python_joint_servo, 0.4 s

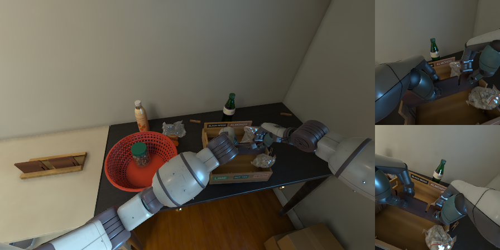R joints 63 55 -68 103 50 -43 42, 709 -198 906, 2 23 -97, 96 25 8, 0, tips 22 48 153, 30 69 154, 5 69 155. L joints 35 12 -44 106 -5 -73 72, 681 -89 899, 24 -37 -90, -95 -28 -14, 0, tips 22 -46 152, 30 -66 155, 6 -66 154. Torso joints 545. Base. Head 12 44. Camera 140 17 1528, 70 15 -69, 21 -98 0
right.servo_j([1.093, 0.955, -1.191, 1.791, 0.873, -0.742, 0.728])
right.gripper.move(0.000)
right.move_thumb(0.022, 0.048, 0.153)
right.move_index(0.030, 0.069, 0.154)
right.move_middle(0.005, 0.069, 0.155)
left.servo_j([0.613, 0.218, -0.761, 1.851, -0.094, -1.266, 1.251])
left.gripper.move(0.000)
left.move_thumb(0.022, -0.046, 0.152)
left.move_index(0.030, -0.066, 0.155)
left.move_middle(0.006, -0.066, 0.154)
torso.move(0.545)
base.move(0.000, 0.000, 0.000)
head.move(0.211, 0.768)

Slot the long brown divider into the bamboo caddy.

right.servo_j([1.075, 0.948, -1.192, 1.773, 0.859, -0.722, 0.726])
right.move_thumb(0.024, 0.072, 0.143)
right.move_index(0.029, 0.054, 0.148)
right.move_middle(0.007, 0.059, 0.151)
left.servo_j([0.600, 0.217, -0.763, 1.832, -0.106, -1.239, 1.257])
left.move_thumb(0.025, -0.068, 0.144)
left.move_index(0.029, -0.052, 0.149)
left.move_middle(0.007, -0.059, 0.151)
head.move(0.208, 0.768)
